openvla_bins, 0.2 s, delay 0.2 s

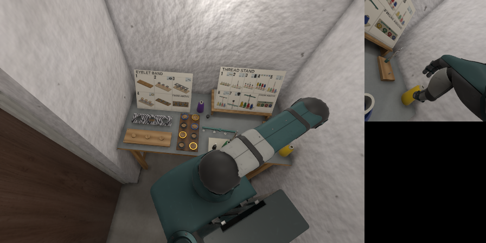R 558 128 977, 50 28 82, 67 -73 -16, 56, tips 15 12 125, 21 82 126, 4 82 125. Base. Camera 1073, 0 -52 -86

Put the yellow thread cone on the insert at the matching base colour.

145 126 134 88 113 115 148 128 128 128 128 128 128 128 128 128 128 128 128
